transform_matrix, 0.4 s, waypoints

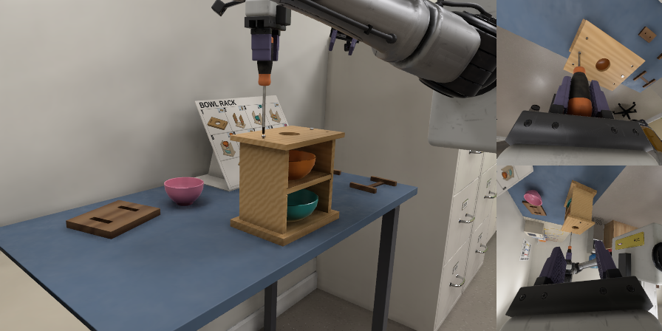R 451 -285 436, -11 67 -74, -90 -38 -21, 50. L 403 208 394, 0 0 -100, 19 -98 0, 29. Base. Camera -71 915 368, 57 -79 -24, -81 -59 1
right matrix: 0.419 -0.901 -0.107 0.451 -0.643 -0.378 0.666 -0.285 -0.641 -0.210 -0.739 0.436; gripper: 0.050
left matrix: 0.982 0.189 0.001 0.403 0.189 -0.982 -0.001 0.208 0.001 0.001 -1.000 0.394; gripper: 0.029
base: 0.000 0.000 0.000

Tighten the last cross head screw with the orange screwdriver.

right matrix: 0.421 -0.901 -0.107 0.451 -0.642 -0.379 0.667 -0.285 -0.641 -0.212 -0.738 0.436
left matrix: 0.463 0.886 0.002 0.403 0.886 -0.463 0.001 0.207 0.001 0.001 -1.000 0.395; gripper: 0.000
